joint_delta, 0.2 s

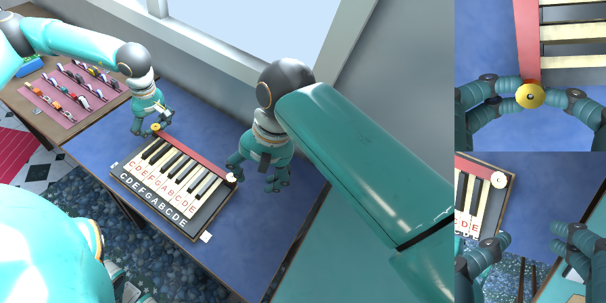R joints 141 81 -95 117 115 -87 129, 434 -203 181, -1 0 -100, 41 -91 0, 41, tips 0 -30 146, 12 28 147, -12 28 147. L joints 102 63 -66 116 -91 91 -110, 465 137 54, 4 -1 -100, -99 11 -4, 16, tips 0 20 129, 12 -15 131, -12 -13 130. Torso joints 378. Base. Camera 188 -275 619, 50 29 -82, 59 -81 7

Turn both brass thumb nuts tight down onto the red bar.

R500501500501500500499500t500500499i500500500m500500500 L504496501499502503495487t500499500i500501500m500500500 B500500500
